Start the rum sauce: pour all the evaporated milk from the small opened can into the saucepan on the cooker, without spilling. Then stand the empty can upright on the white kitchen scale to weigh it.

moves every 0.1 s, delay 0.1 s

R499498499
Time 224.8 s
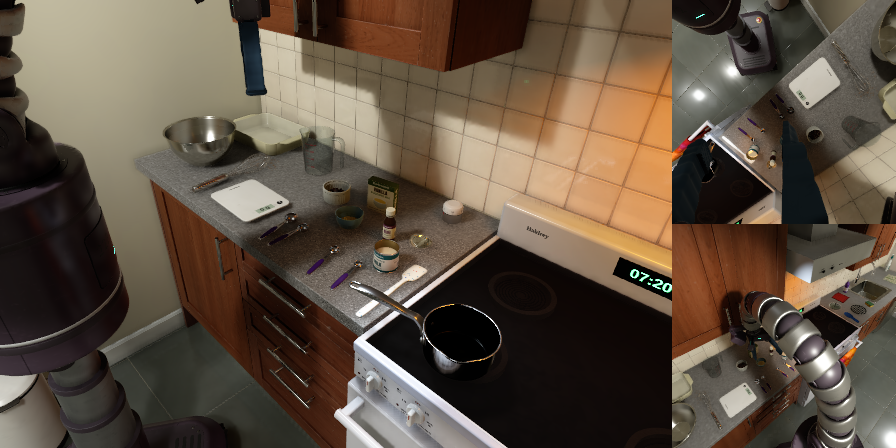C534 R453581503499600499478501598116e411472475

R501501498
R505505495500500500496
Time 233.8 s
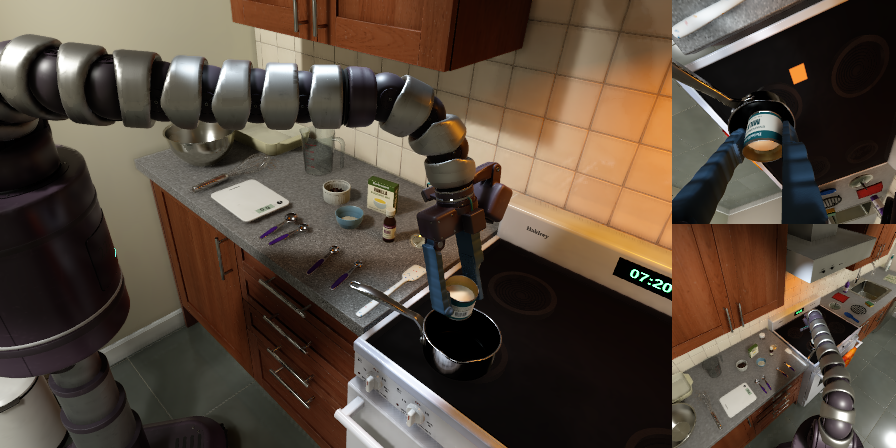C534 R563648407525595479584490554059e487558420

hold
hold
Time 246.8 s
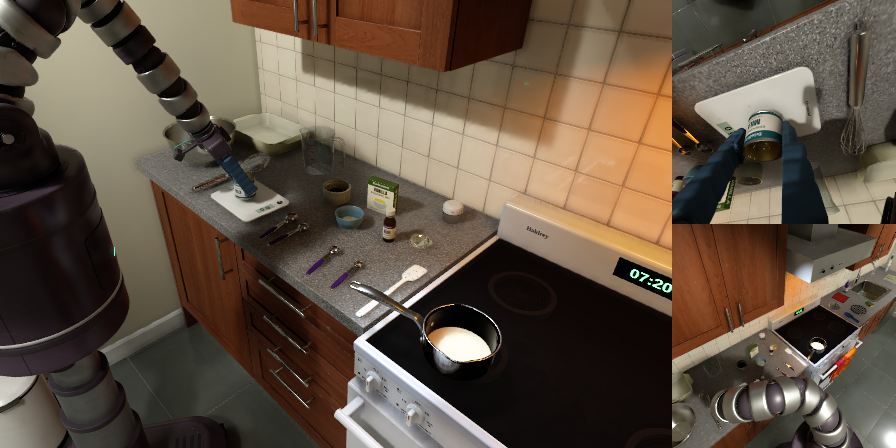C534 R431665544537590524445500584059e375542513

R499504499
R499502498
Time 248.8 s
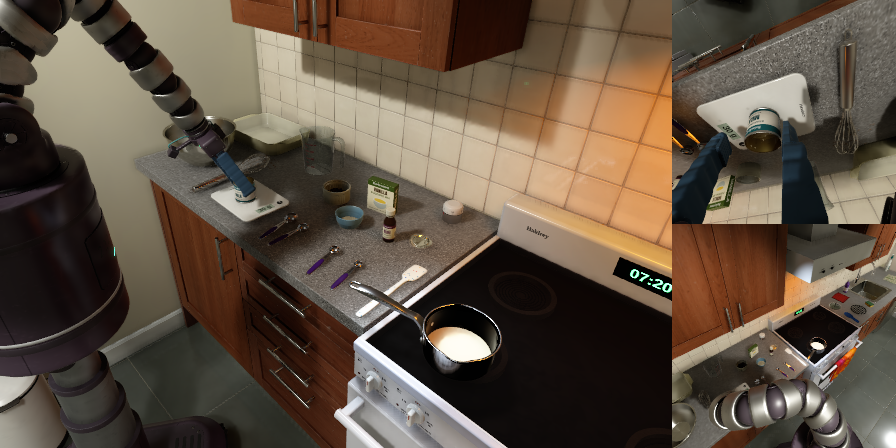C534 R427660544537590525445500583095e369539512

R483462490499500500510
R485466489e500457497
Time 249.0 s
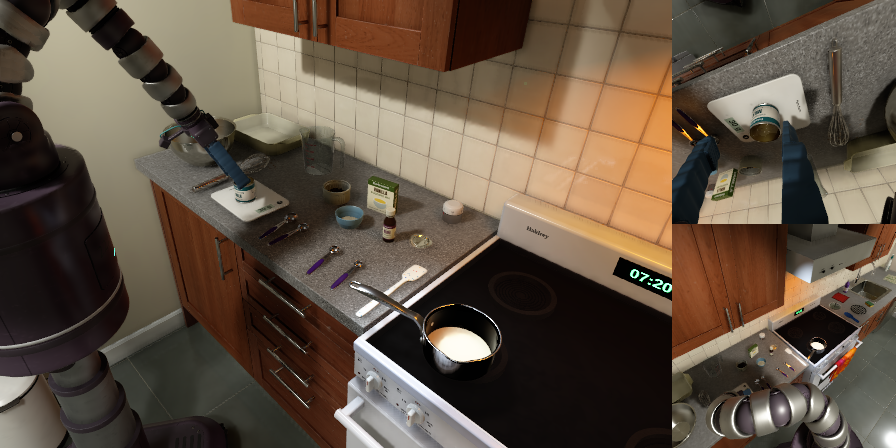C534 R424652542536590525445499583106e363532511

R487473492e506465497
R492483493e505476497
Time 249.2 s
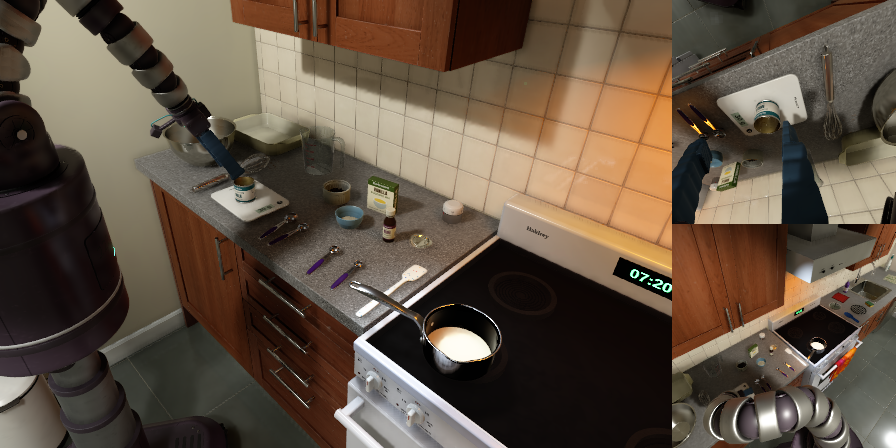C534 R421644540537589526444499583116e362523509

R495490497e505486499
hold
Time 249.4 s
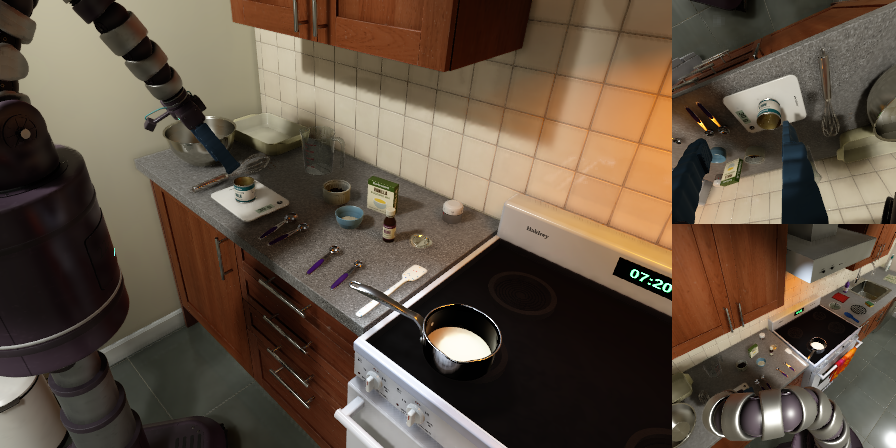C534 R419640539537590525445500583116e362518508

hold
R499498499
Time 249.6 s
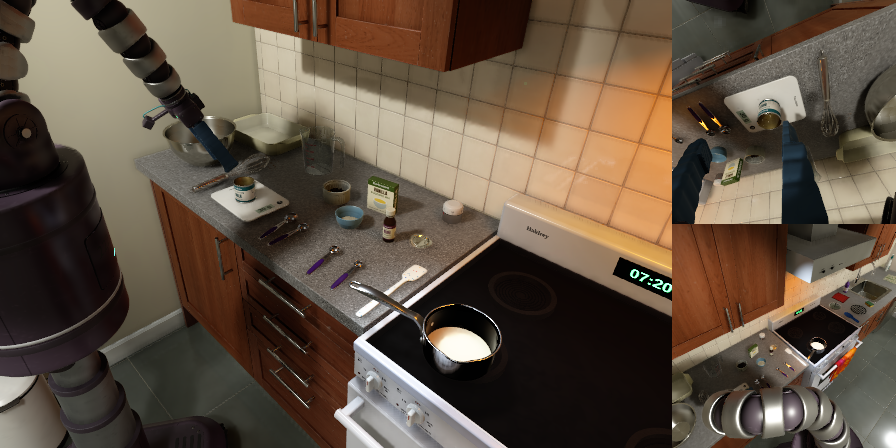C534 R418640539536590524445500583116e362517508

hold
hold
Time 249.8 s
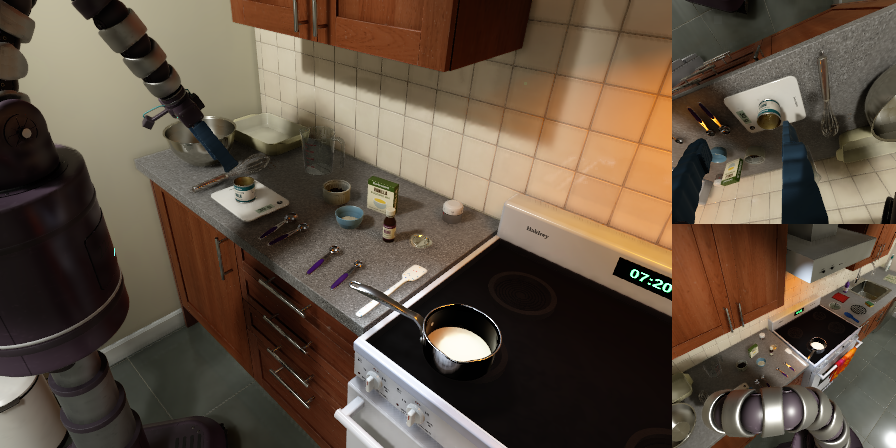C534 R418640539536590524445500583116e362517508

hold
hold
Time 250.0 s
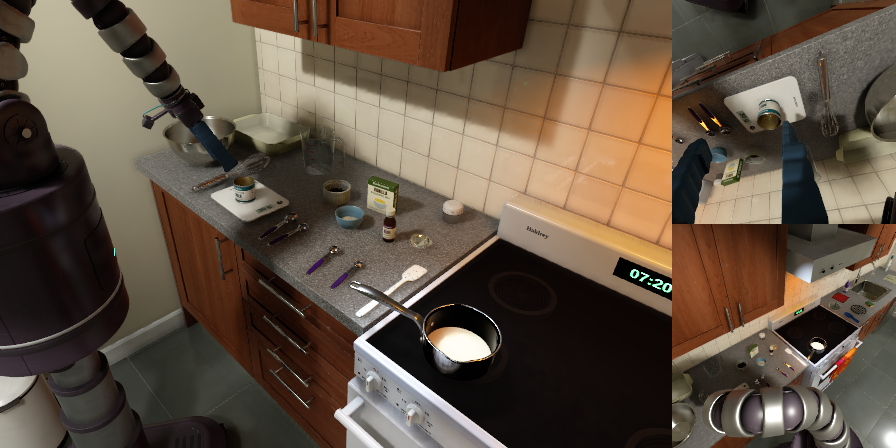C534 R418640539536590524445500583116e362517508

hold
hold
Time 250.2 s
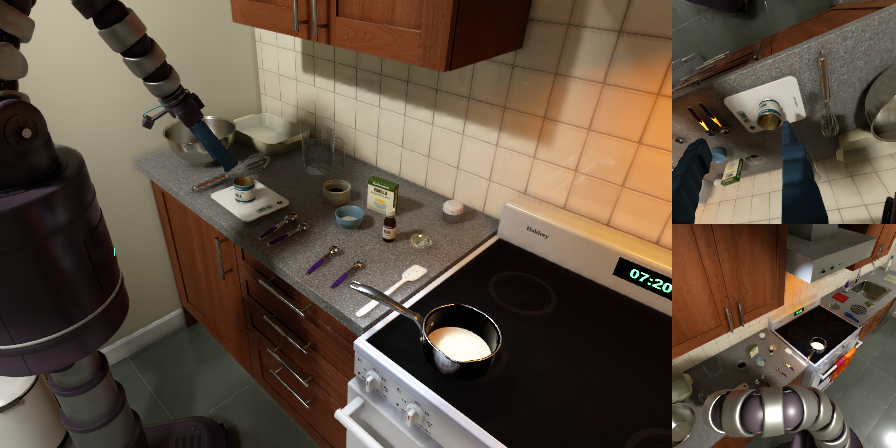C534 R418640539536590524445500583116e363517508

hold
hold
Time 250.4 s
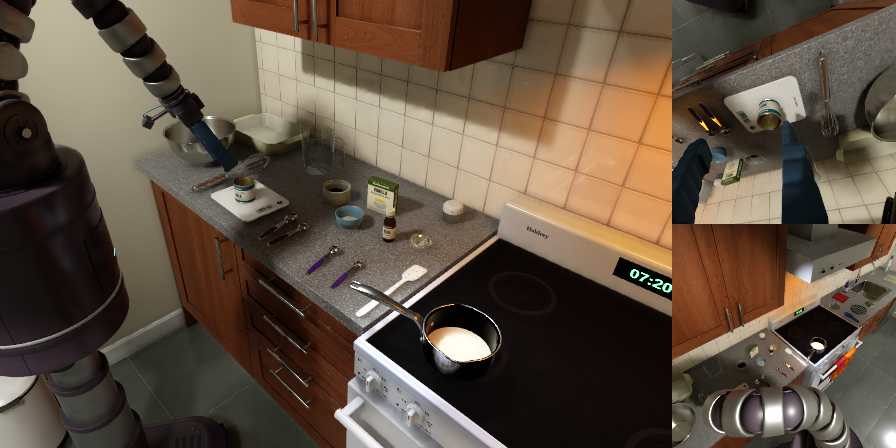C534 R418640539537590524445500583116e363517508

hold
hold
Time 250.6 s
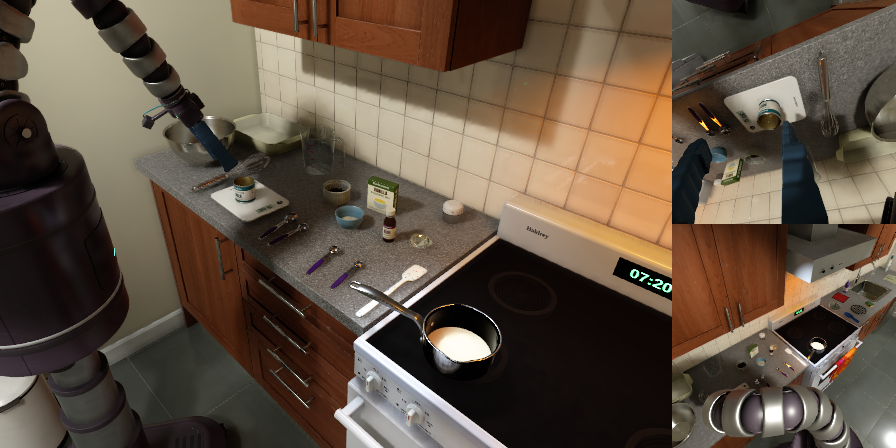C534 R418640539537590524445500583116e363517508

hold
hold
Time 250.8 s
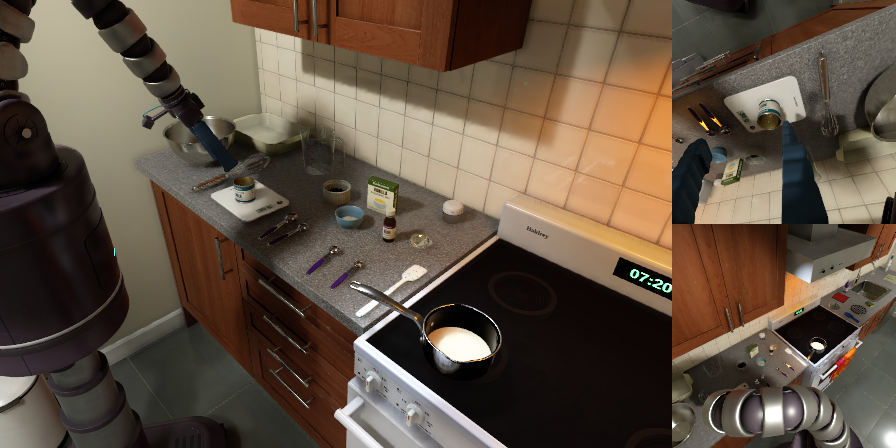C534 R418640539537590524445500583116e363517508

hold
hold
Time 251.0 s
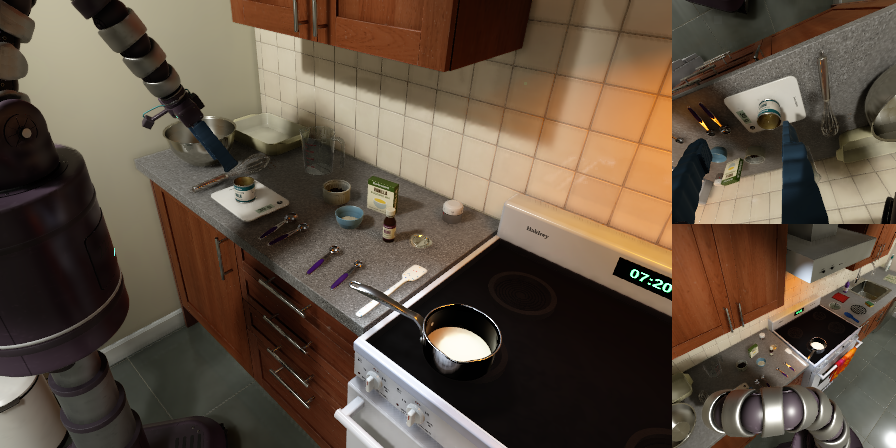C534 R418640539537590524445500583116e363517508

done
